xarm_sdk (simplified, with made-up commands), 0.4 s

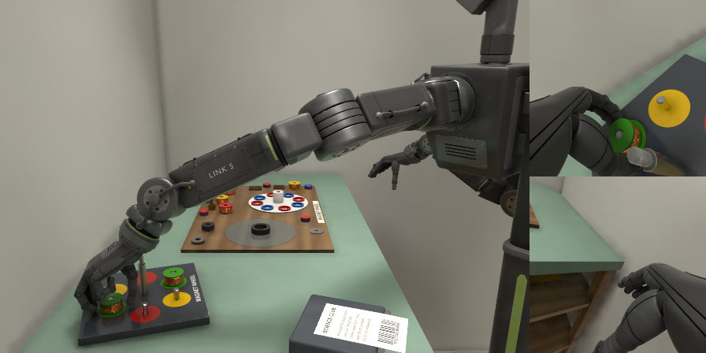R 430 -146 13, 20 29 -93, 98 -5 20, 81, tips 13 -10 103, 18 89 104, 3 90 105, -11 90 102, -24 88 86. L 255 832 31, 0 0 -100, -40 -92 0, 46, tips 13 -10 104, 20 -69 105, 5 -69 105, -8 -36 49, -18 -34 45. Base. Camera -411 1044 430, 75 -61 -27, -63 -77 -1
right.set_servo_cartesian([430.4, -146.4, 13.4, 168.1, -17.2, 90.5])
right.set_gripper_position(850)
right.move_thumb(12.5, -10.4, 103.3)
right.move_index(17.7, 89.0, 104.3)
right.move_middle(3.3, 89.6, 105.3)
right.move_ring(-10.5, 89.9, 102.2)
right.move_little(-23.7, 87.9, 85.8)
left.set_servo_cartesian([255.0, 831.5, 31.0, -179.9, -0.1, -23.3])
left.set_gripper_position(484)
left.move_thumb(12.9, -10.1, 104.3)
left.move_index(20.2, -68.5, 105.3)
left.move_middle(5.4, -68.5, 104.8)
left.move_ring(-8.4, -35.5, 49.4)
left.move_little(-18.1, -34.0, 44.9)
base.move(0.0, 0.0, 0.0)

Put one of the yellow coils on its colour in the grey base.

right.set_servo_cartesian([430.2, -146.3, 13.4, 168.0, -17.2, 90.5])
left.set_servo_cartesian([255.5, 832.0, 48.6, -179.9, -0.1, -23.3])
left.set_gripper_position(505)
left.move_thumb(13.0, -8.3, 104.2)
left.move_index(20.2, -69.5, 105.3)
left.move_middle(5.4, -69.8, 104.8)
left.move_ring(-8.3, -34.1, 54.9)
left.move_little(-18.3, -33.8, 46.5)
